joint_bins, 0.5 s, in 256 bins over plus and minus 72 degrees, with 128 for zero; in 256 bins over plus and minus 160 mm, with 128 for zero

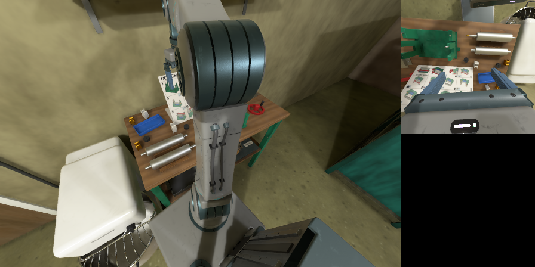R joints 30 3 6 89 0 88 -24, 433 -167 356, 0 0 -100, 0 100 0, 110. Torso joints 478. Base. Head -38 50. Camera -16 102 635, 51 -40 -76, -62 -78 0

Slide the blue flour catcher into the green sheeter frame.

125 130 130 133 128 122 130 255 128 128 128 128 128 128
